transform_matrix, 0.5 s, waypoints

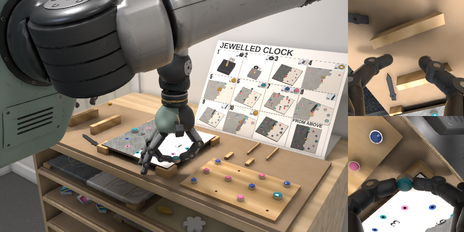R 395 -129 54, 0 0 -100, -74 68 0, 16, tips 0 -19 128, 23 78 144, 0 15 130, -23 79 145. L 494 313 91, 0 0 -100, 91 -42 0, 33, tips 0 26 145, 23 -101 131, 0 -25 147, -23 -102 129. Base. Camera -210 -577 465, 75 56 -36, 59 -80 -1
right matrix: -0.677 -0.736 -0.003 0.395 -0.736 0.677 -0.004 -0.129 0.005 -0.001 -1.000 0.054; gripper: 0.016; thumb: 0.000 -0.019 0.128; index: 0.023 0.078 0.144; middle: 0.000 0.015 0.130; ring: -0.023 0.079 0.145
left matrix: 0.423 0.906 -0.001 0.494 0.906 -0.423 -0.001 0.313 -0.002 0.000 -1.000 0.091; gripper: 0.033; thumb: 0.000 0.026 0.145; index: 0.023 -0.101 0.131; middle: 0.000 -0.025 0.147; ring: -0.023 -0.102 0.129
base: 0.000 0.000 0.000

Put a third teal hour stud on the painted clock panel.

right matrix: -0.676 -0.737 -0.002 0.400 -0.737 0.676 0.002 -0.010 0.000 0.003 -1.000 0.052; gripper: 0.001; thumb: 0.000 -0.011 0.124; middle: 0.000 0.002 0.123
left matrix: 0.423 0.906 0.000 0.494 0.906 -0.423 -0.002 0.313 -0.002 0.000 -1.000 0.091; thumb: 0.000 0.027 0.145; index: 0.023 -0.104 0.128; ring: -0.023 -0.103 0.129
base: 0.000 0.000 0.001
